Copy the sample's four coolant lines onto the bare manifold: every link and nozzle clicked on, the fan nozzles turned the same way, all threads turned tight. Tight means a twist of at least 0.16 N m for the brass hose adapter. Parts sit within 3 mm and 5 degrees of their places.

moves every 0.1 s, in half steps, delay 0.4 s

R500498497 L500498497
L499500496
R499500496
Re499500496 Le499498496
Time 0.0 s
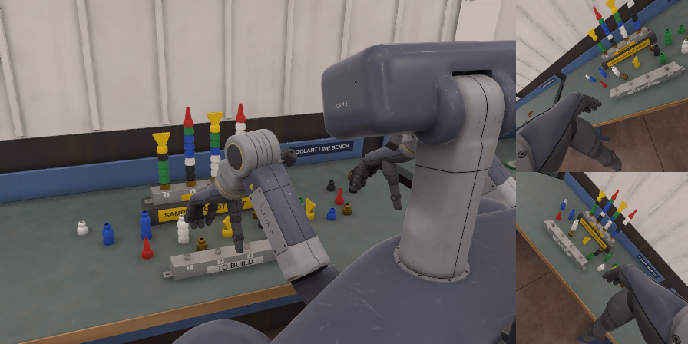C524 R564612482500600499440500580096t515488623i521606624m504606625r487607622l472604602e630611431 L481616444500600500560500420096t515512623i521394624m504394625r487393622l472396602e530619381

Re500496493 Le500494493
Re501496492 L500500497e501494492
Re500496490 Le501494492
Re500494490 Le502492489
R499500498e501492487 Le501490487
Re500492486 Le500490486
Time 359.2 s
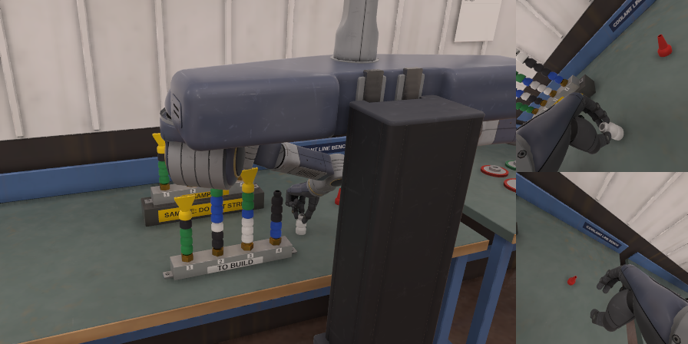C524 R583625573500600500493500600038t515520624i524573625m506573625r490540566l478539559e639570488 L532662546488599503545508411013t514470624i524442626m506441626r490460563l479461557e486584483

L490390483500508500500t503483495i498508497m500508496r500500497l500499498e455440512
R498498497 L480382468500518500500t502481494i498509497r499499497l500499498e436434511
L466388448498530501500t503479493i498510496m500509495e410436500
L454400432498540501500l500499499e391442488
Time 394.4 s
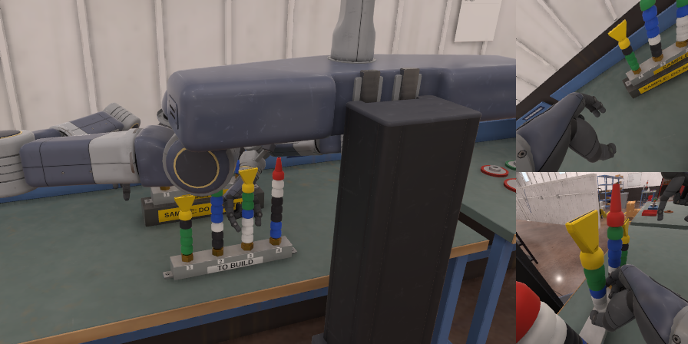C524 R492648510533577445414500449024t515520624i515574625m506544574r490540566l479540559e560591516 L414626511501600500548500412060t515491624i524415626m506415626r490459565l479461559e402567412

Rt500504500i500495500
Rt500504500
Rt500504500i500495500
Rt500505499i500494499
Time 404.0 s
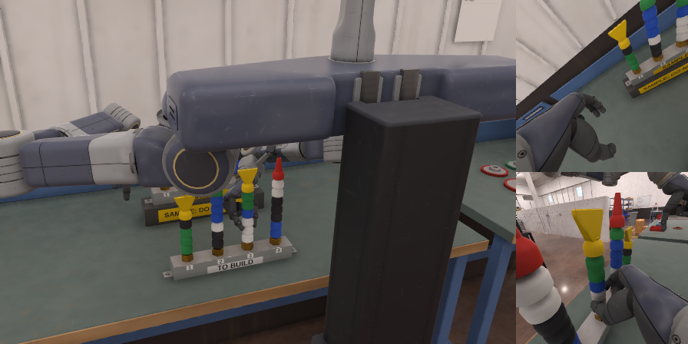C524 R492649511530573439420485442006t522534623i515566625m507545563r490544556l478543550e551593512 L414626511501600500548500412060t515491624i524415626m506415626r490459565l479461559e402567413

R506500498
R506498498
R507496500
R504494499
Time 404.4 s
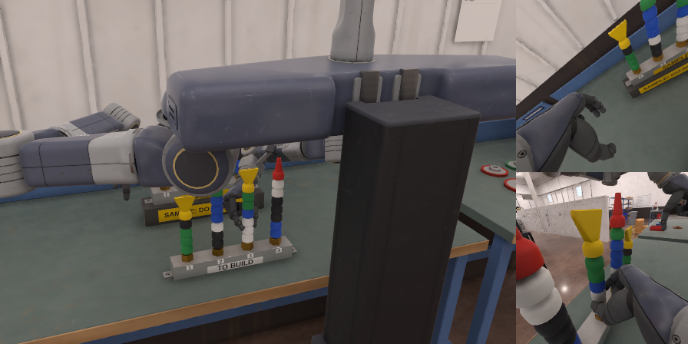C524 R493649511530573439420485442006t521534623i515566625m507545563r490544556l478543550e551593512 L414626511501600500548500412060t515491624i524415626m506415626r490459565l479461559e402567412

R504494499502500499500
hold
Rt502534483
hold
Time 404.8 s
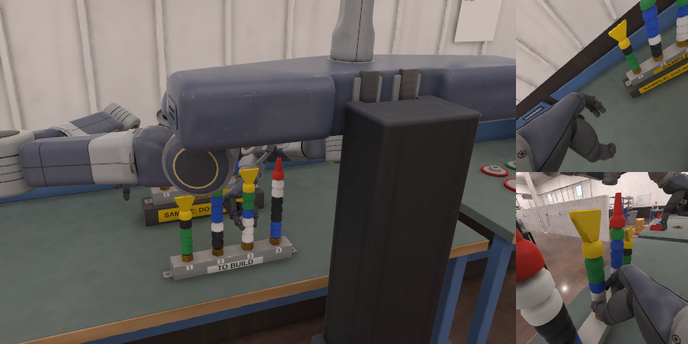C524 R493649511531573439420485442006t520534623i515566625m507545563r490544556l478543550e551593512 L414626511501600500548500412060t515491624i524415626m506415626r490459565l479461559e402567412

hold
R504494499e495490503
R504490499t503535482i508461481
hold
hold
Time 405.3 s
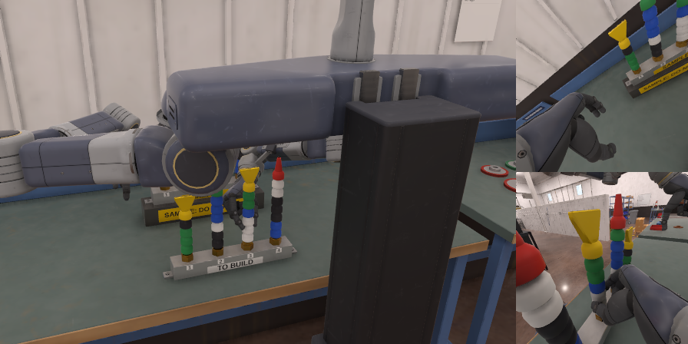C524 R493648511531573440420486442007t520533623i515566625m507545563r490544556l478543550e552593513 L414626511501600500548500412060t515491624i524415626m506415626r490459565l479461559e402567412

hold
R507498495 L505498497 B501500500
R509498491 L506498491 B504500500
R510500486 L508498484 B507500500
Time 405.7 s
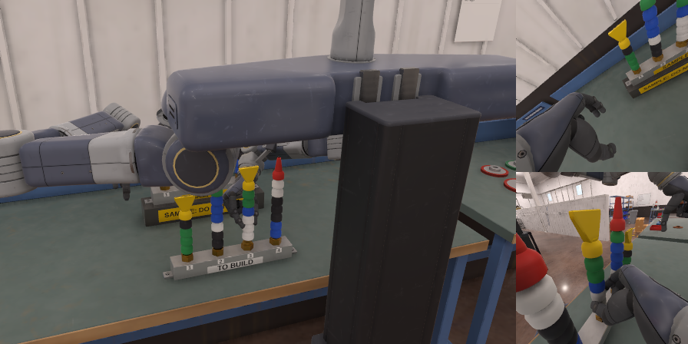C524 R493647511531573440420486442007t521533623i515566625m507545563r490544556l478543550e552592513 L414626511501600500548500412060t515491624i524415626m506415626r490459565l479461559e402567412

R511500480 L509500481 B510500500
R511500478 L509500479 B512500500
R512500479 L512500479 B512500500
R512500482 L509498481 B510500500
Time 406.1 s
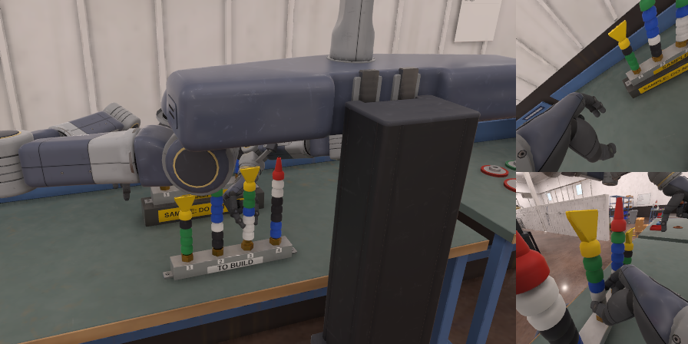C524 R493647510531574440420486442007t521533623i515566625m507545563r490544556l478543550e554592515 L415626511501600500548500412060t515491624i524415626m506415626r490459565l479461559e402567412

R508500484 L508498484 B507500500
R508498490
hold
hold
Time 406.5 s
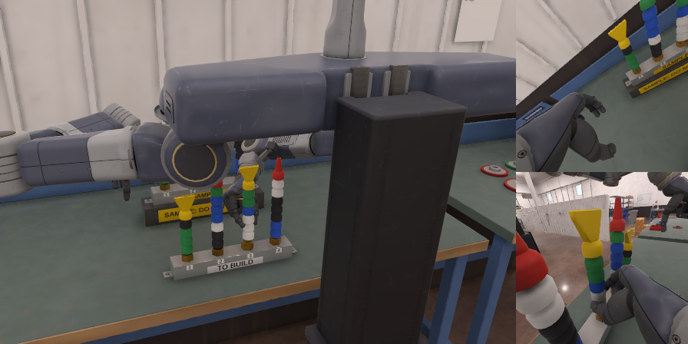C524 R493647511531573439420486442007t521533623i515566625m507545563r490544556l478543550e559594521 L414626512501600500548500412060t515491624i524415626m506415626r490459565l479461559e400568413

hold
Rt503535482i508462482 L503498500
hold
R504500499
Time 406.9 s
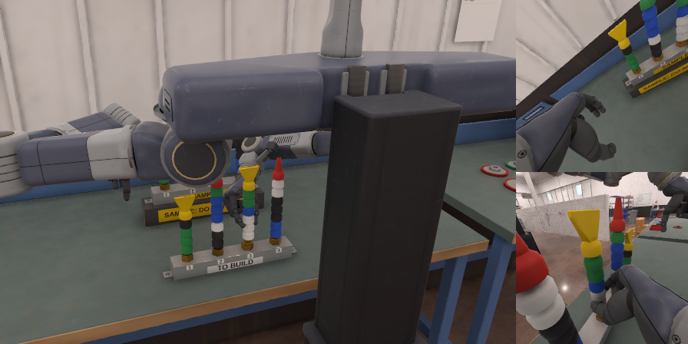C524 R493647510531573440420486442007t522533623i515566625m507545563r490544556l478543550e560595521 L415626511501600500548500412060t515491624i524415626m506415626r490459565l479461559e400568413

hold
L503498498
hold
R503498498500500500500
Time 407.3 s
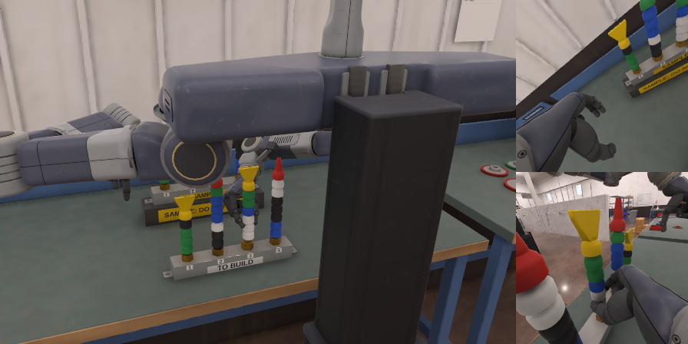C524 R493647511531573439420486442006t522534623i515566625m507545563r490544556l478543550e560595521 L414626511501600500548500412060t515491624i524415626m506415626r490459565l479461559e400568413

R502500499498498501500
R502504499496494501500
R502504499496494501500
R502504499496494501500
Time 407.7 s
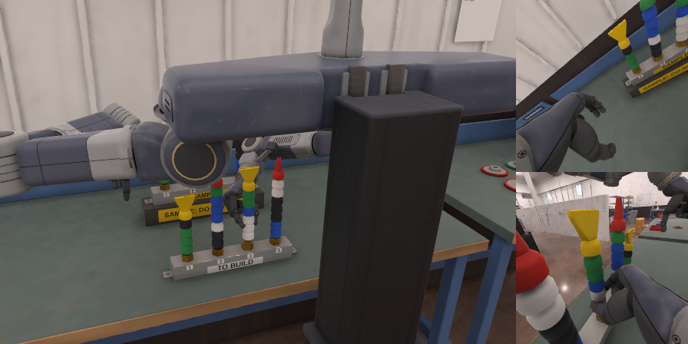C524 R493647510531573439420486442006t522533623i515566625m507545563r490544556l478543550e560595521 L414626511501600500548500412060t515491624i524415626m506415626r490459565l479461559e400568413

R504506499
R504508499500498500500
R506510498
R506510498
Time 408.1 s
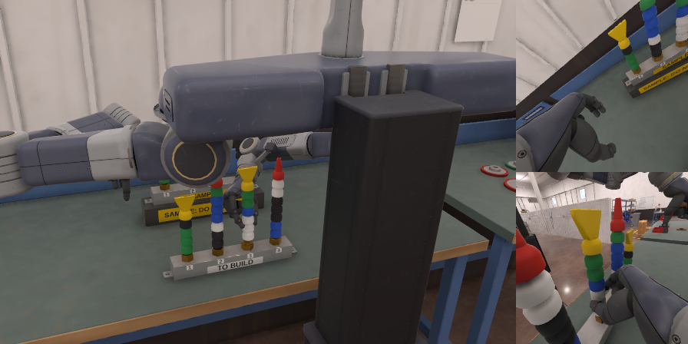C524 R492647511532571438423482439006t524534623i515566625m507545563r490544556l478543550e555595520 L414626511501600500548500412060t515491624i524415626m506415626r490459565l479461559e400568413

R504510499500498500500
R504512499
R506512498
hold
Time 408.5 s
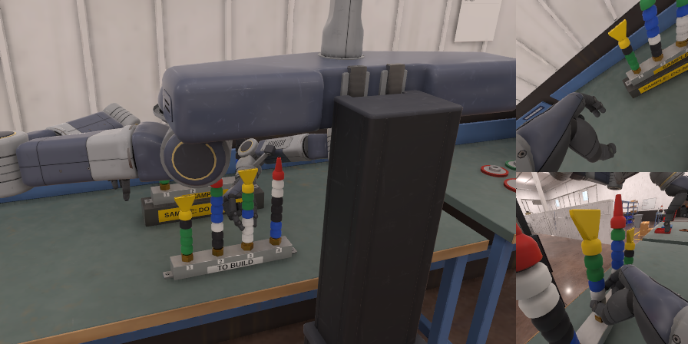C524 R492649511533571438423482439006t523534623i515566625m507545563r490544556l478543550e553596519 L414626511501600500548500412060t515491624i524415626m506415626r490459565l479461559e400568413

R507512500502500499500
hold
hold
R508510497502498499500
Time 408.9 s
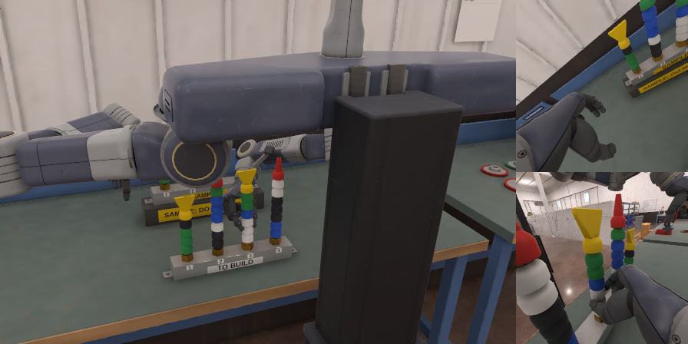C524 R492649510533571438424481438006t525534623i515566625m507545563r490544556l478543550e552596519 L414626511501600500548500412060t515491624i524415626m506415626r490459565l479461559e400568413

R507506500500494500500
R507504500498494501500
R507502500497494500500
R507500500t499533483i508461481
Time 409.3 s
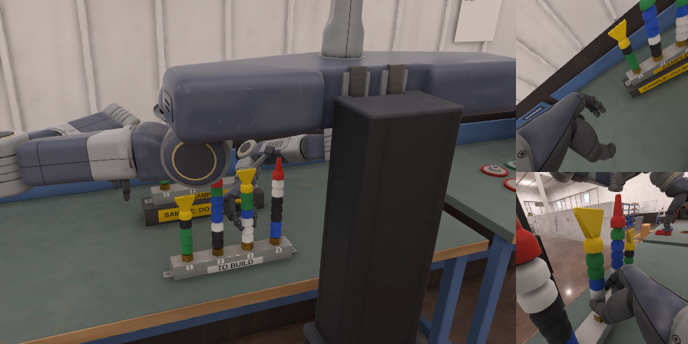C524 R492649511532571437424480438006t525535623i515566625m507545563r490544556l478543550e551596519 L415626511501600500548500412060t515491624i524415626m506415626r490459565l479461559e400568413

hold
hold
Rt499523490i505473490
Rt500506499i501493499
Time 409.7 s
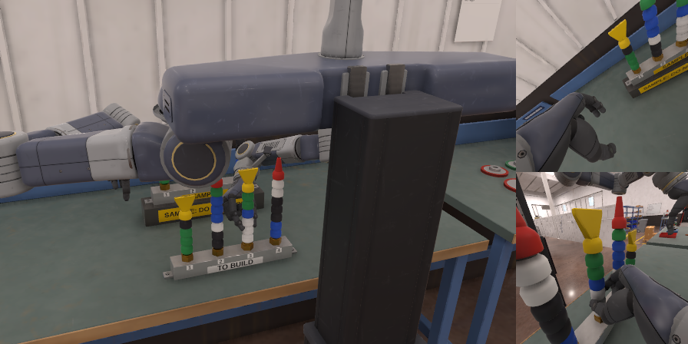C524 R492649511534570437427477435006t524534623i515566625m507545563r490544556l478543550e547595518 L414626511501600500548500412060t515491624i524415626m506415626r490459565l479461559e400568413

Rt500499500i499501500
R505498497t500498500i498502500
R505498497503502498500t500497499i499503499
R502498496508504497500t499493500i500504500m500500501r500499501l500499501
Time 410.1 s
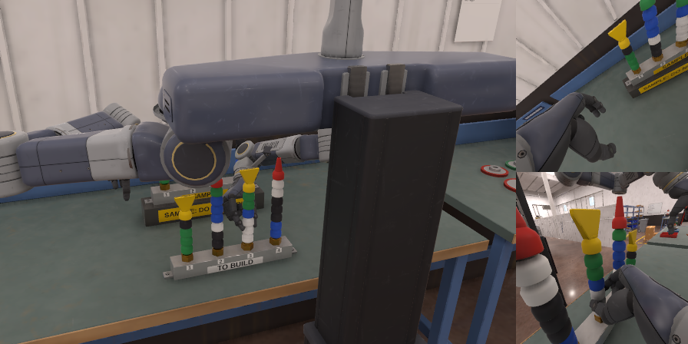C524 R492649511534570437427478435007t524533623i517567626m507545563r490544556l478543550e548595518 L414626511501600500548500412060t515491624i524415626m506415626r490459565l479461559e400568413

R501496494513506494500t495487501i500508500m500499505r500498504l500500503
R503494493515508490500t494490501m500498507r500498506l500498503
R501492494516508491500t493493501i500502500m500498508r500499504l501498506
R500492493516508491500i500498500m500500506r500497504l501499503
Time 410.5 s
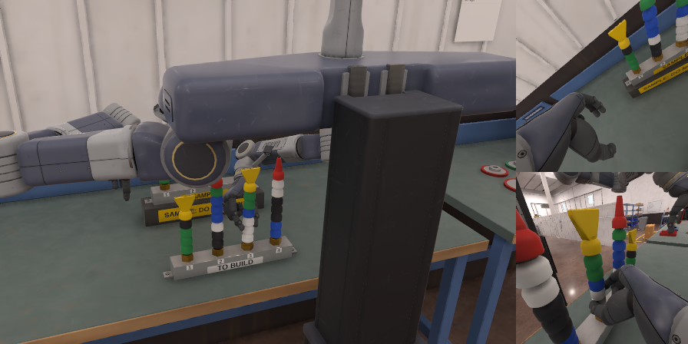C524 R493649511535571439426481436013t524530623i515571625m507545563r490543556l478542550e550595519 L415626511501600500548500412060t515491624i524415626m506415626r490459565l479461559e400568413

R500494493514508492500m500501504r500498504l500500502
R501496494513506494500m500501503l501499503e514486510
Rt499500500
Rr500501501l501499503
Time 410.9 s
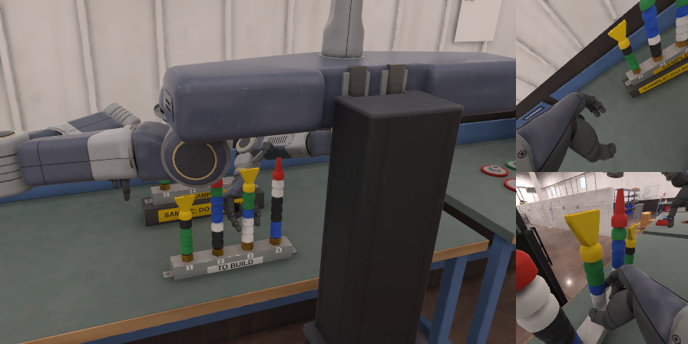C524 R492648510537575445421494439024t517519624i515576625m507543571r490541561l478540556e557594521 L415626511501600500548500412060t515491624i524415626m506415626r490459565l479461559e400568413

Rr500501501
Rr500501501
hold
hold
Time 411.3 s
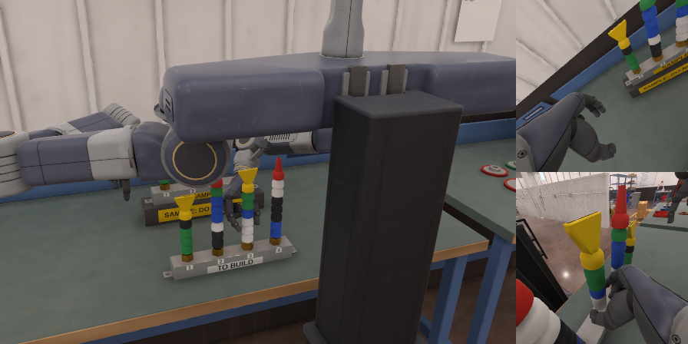C524 R492648510538577449420500441025t515519624i515575625m507543574r490540565l479539559e560592523 L415626511501600500548500412060t515491624i524415626m506415626r490459565l479461559e400568413

hold
hold
hold
hold
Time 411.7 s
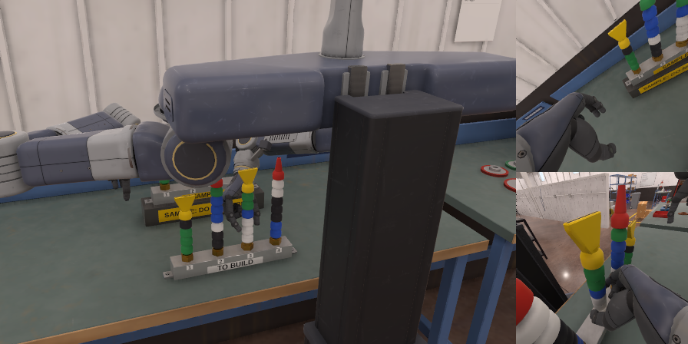C524 R492648510538577448420500441025t515519624i515575625m507544574r490540566l479539559e560592523 L415626511501600500548500412060t515491624i524415626m506415626r490459565l479461559e400568413

hold
hold
hold
hold
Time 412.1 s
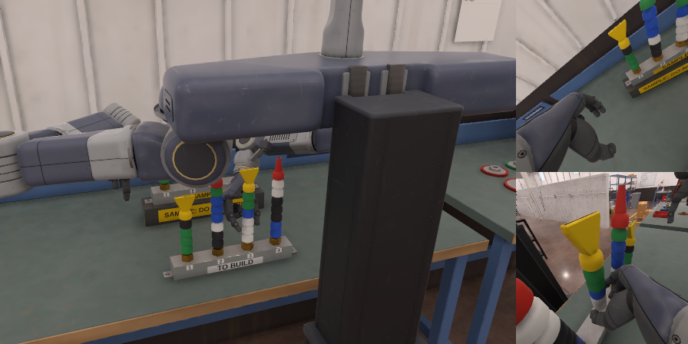C524 R492648510538577448420500441025t515519624i515575625m507544574r490540566l479539559e560592523 L415626511501600500548500412060t515491624i524415626m506415626r490459565l479461559e400568413

hold
hold
hold
hold
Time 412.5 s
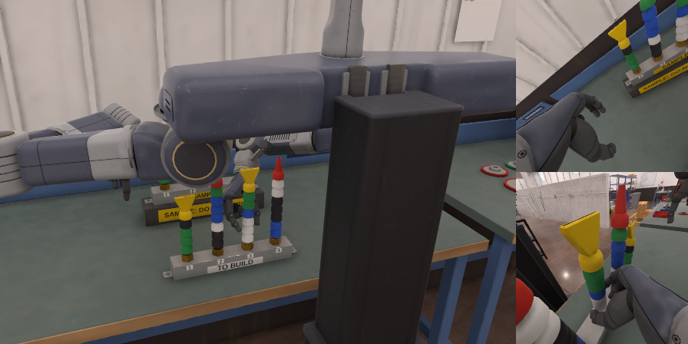C524 R492648510538577448420500441025t515519624i515575625m507544574r490540566l479539559e560592523 L415626511501600500548500412060t515491624i524415626m506415626r490459565l479461559e400568413

hold
hold
hold
hold
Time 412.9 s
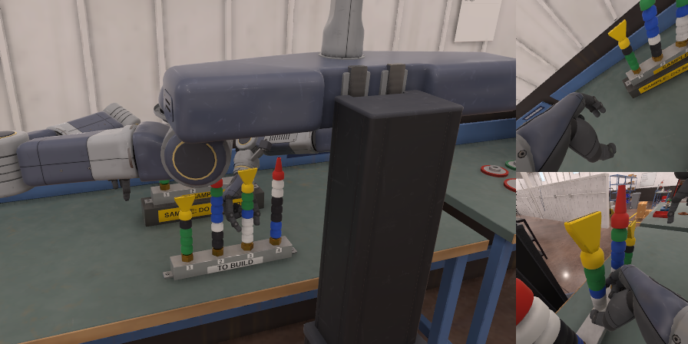C524 R492648510538577448420500441025t515519624i515575625m507544574r490540566l479539559e560592523 L415626511501600500548500412060t515491624i524415626m506415626r490459565l479461559e400568413

hold
hold
hold
hold
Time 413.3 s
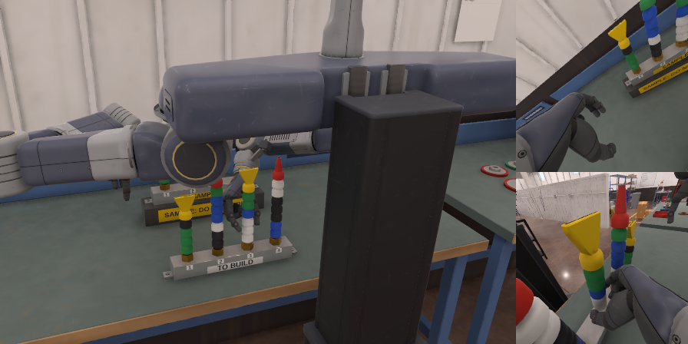C524 R492648510538577448420500441025t515519624i515575625m507544574r490540566l479539559e560592523 L415626511501600500548500412060t515491624i524415626m506415626r490459565l479461559e400568413

hold
hold
hold
R502498499499500498500t500505500i500495500
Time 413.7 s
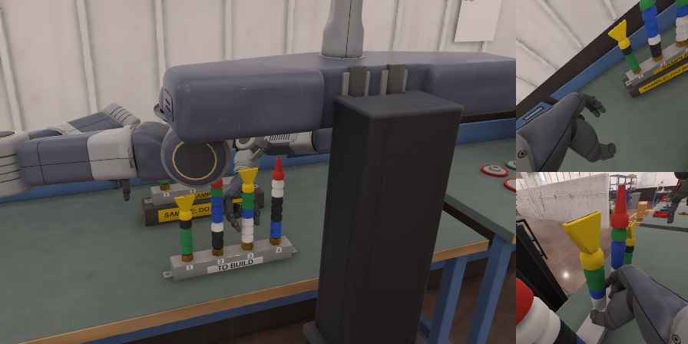C524 R492648510538577448420500441025t515519624i515575625m507544574r490540566l479539559e560592523 L415626511501600500548500412060t515491624i524415626m506415626r490459565l479461559e400568413

R499500498500502497500
Ri500494500
R503498498500500500500t500504500i500494500
Rt500504500i500494500
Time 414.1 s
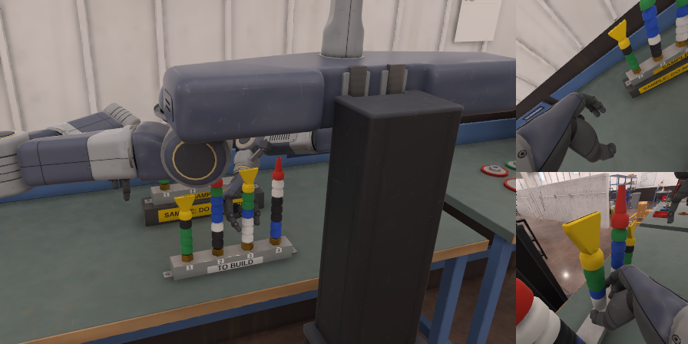C524 R492648510538576448420500441023t515520624i515574625m507543574r490540566l479539559e559592523 L415626511501600500548500412060t515491624i524415626m506415626r490459565l479461559e400568413

Ri500494500
R502500499t500504500i501494500
Rt500506499i501493498
Rt501517495i503483494m500500497r500500498l500500498
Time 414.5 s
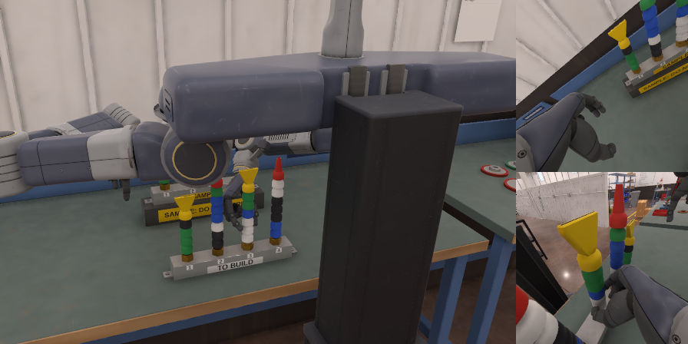C524 R492648510538576448419501441014t515525624i515566626m507544574r490540566l479539559e559592523 L414626511501600500548500412060t515491624i524415626m506415626r490459565l479461559e400568413

Rt503528490i505474489r500500497
Rt503531488i505472487m500500497l501500497
Rt503531488i504469486m500500497r500500497
Rt504532487i502467484m500500497r500500497l501501498
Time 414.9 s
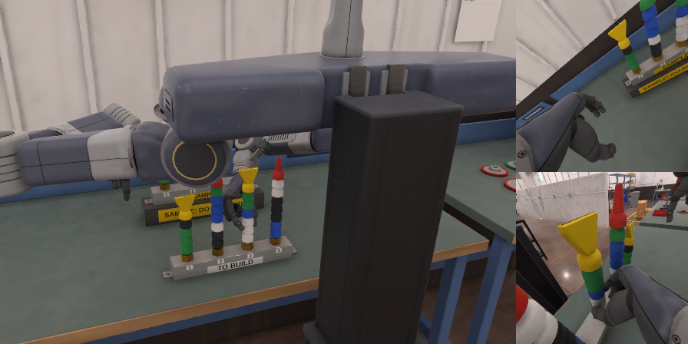C524 R492648510538576448419501441011t515527624i515563625m507544574r490540565l479539559e559592523 L414626511501600500548500412060t515491624i524415626m506415626r490459565l479461559e400568413

Rt506534485i505466483m500500497l500500498
Rm500500497r500500497l500500498
Rm500500497l500500498
hold
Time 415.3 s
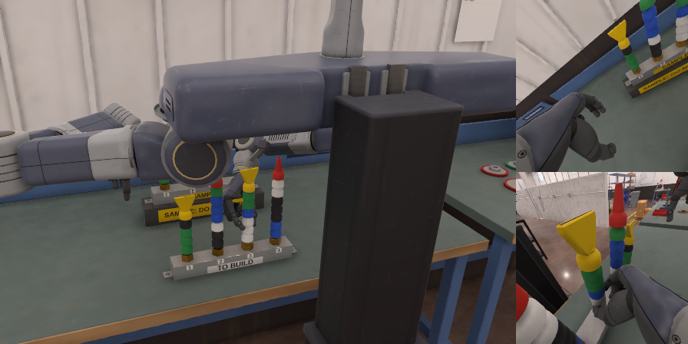C524 R492648510538576448419501441009t514529624i516563625m507544570r491540562l479539556e559592523 L415626511501600500548500412060t515491624i524415626m506415626r490459565l479461559e400568413

R506498501500508500500t504534485m500500497r499501498l500501498
R506498501500514500500
R506502501500510500500
R506506501t505536483i507464481m500501498r500501498l500501499
